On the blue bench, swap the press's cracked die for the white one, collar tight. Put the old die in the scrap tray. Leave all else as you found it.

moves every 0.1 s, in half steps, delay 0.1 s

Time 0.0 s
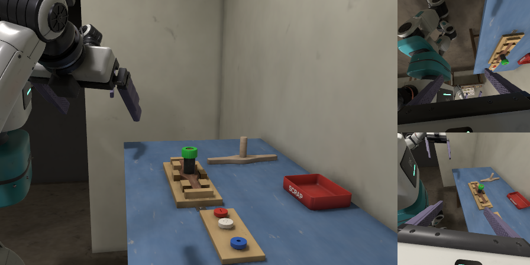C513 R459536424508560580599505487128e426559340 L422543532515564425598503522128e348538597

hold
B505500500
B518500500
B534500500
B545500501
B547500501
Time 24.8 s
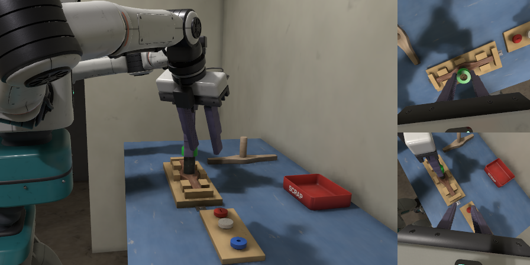C513 R509559444521590539588500453045e460504352 L499576494500600500504500400041e457519555

L500500500500396500500
L500500500498396501500
L500500500498396501500
L500500500500396500500
L500500500500398500500e495486504
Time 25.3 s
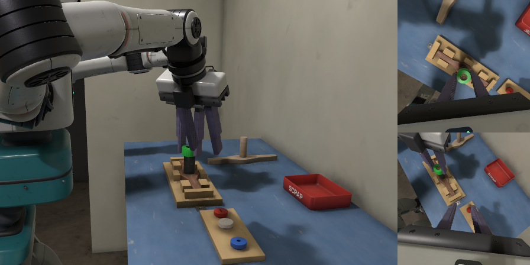C513 R509559444521590539588500453045e460504352 L499576493500600500586500449041e457517555

L500500500500398500500
L500500500500396500500
L500500500499396498500
L500500500499396498500
L500500500500396500500
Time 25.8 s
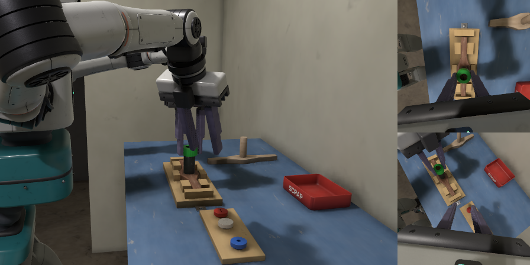C513 R509559444521590539588500453045e460504352 L499576494500600500589500545041e456514555

L500500500500398500500
L500500500500398500500
L500500500500396500500
L499500498500396500500
L499500498500398500500
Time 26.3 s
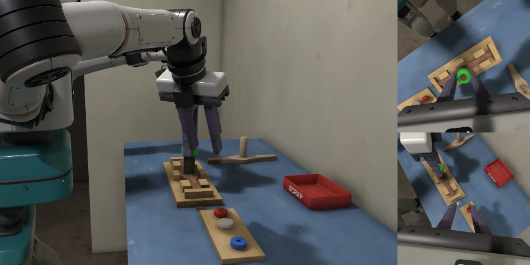C513 R509559444521590539588500453045e460504352 L499576494500600500511500599041e455511554

L499502498500398500500
L500502500500396500500e494482499
L500502500500396500500
L499502498500396500500
L499502498500396500500
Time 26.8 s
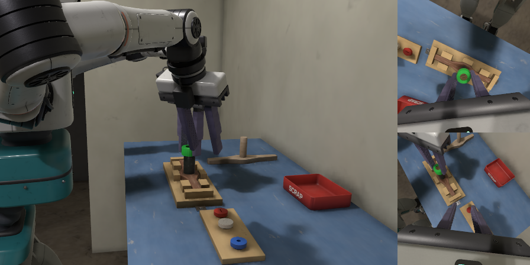C513 R509559444521590539588500453045e460504352 L499576494500600500423500563041e454507554

L499502498500398500500
L500502500500398500500
L500500500500404500500
L500496500500440500500
L500492500
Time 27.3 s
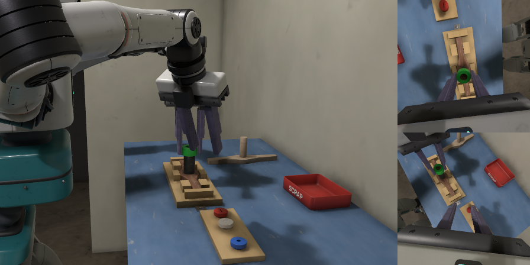C513 R509559444521590539588500453045e460504352 L499576494500600500403500476041e453503553

L500488500
L500488500
hold
hold
hold
L500482500
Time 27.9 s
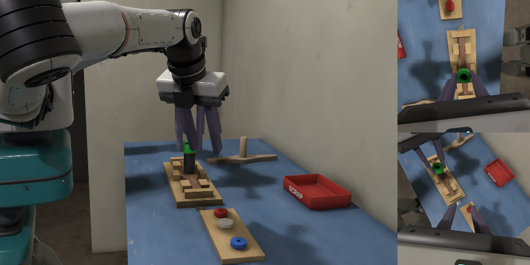C513 R509559444521590539588500453045e460504352 L499573493500600500404500473041e453501553

L500464503
L494452516499502496500
L488450538497506490500
L478464565496510484500
L470480585495512476500
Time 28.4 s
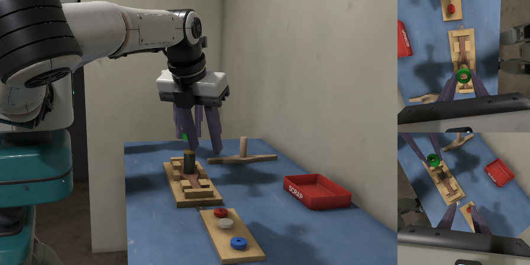C513 R509559444521590539588500453045e460504352 L498564498505600499403504475041e448496558

L468486592494514475500
L468486592494514475500
L470486588495514476500
L471488580496512478500e402524580
L479490560497510482500e420522557
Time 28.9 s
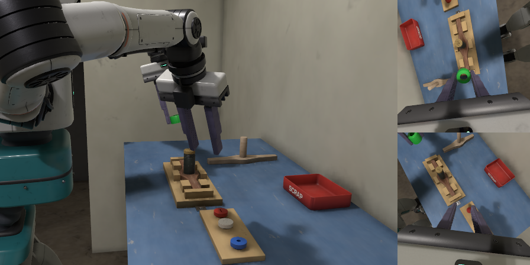C513 R509559444521590539588500453045e460504352 L489559522529595491405528487041e425498588

L486494539497506490500e449520535
L494498519e476508515
L499500506500500500500
hold
hold
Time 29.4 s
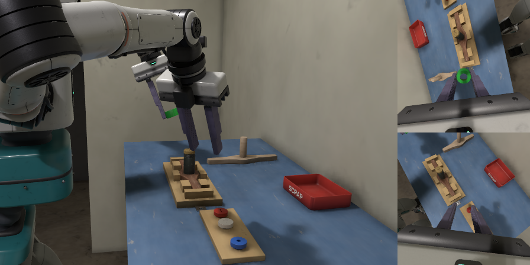C513 R509559444521590539588500453045e460504352 L485558532537592488407536491041e412502597

hold
R502500499500502500500
R504500495500504500500
R505498489503506500500
R508498484506510501500
R512500479505512504500
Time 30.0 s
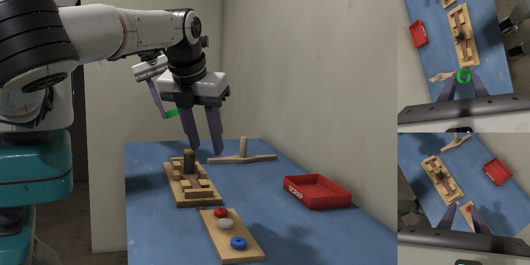C513 R510558443522589539586501450045e459505351 L485558532537592488407536491041e412502597

R512500476505514504500e488522487
R512500476508518504500e483526483
R513502473511520505500e483536483
R513506473511520505500e484540484
R512508479510520507500
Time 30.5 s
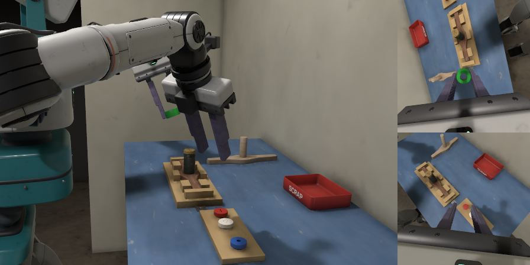C513 R513559436525587543577509437045e456514346 L485558532537592488407536491041e412502597

R509510486513520511500
R509514491515520511500
R507516500515518511500e505564496
R505516511515514514500e514558505
R503516525515510514500e521560512
